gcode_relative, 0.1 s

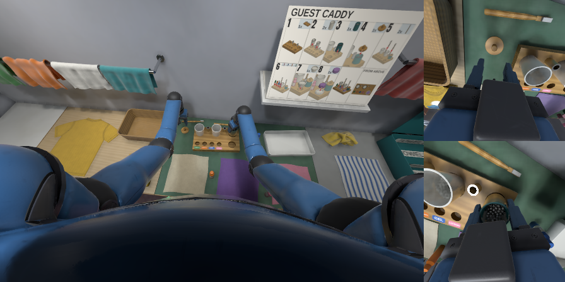R 630 -103 94, 17 11 -98, 57 -82 0, 55. L 635 242 119, 0 0 -100, -1 -100 0, 44. Base. Camera 95 5 902, 47 3 -88, 7 -100 0

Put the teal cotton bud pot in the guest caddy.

T1 G91 G1 X-0.7 Y0.0 Z-1.9 A0.0 B0.0 C0.0 S49.6
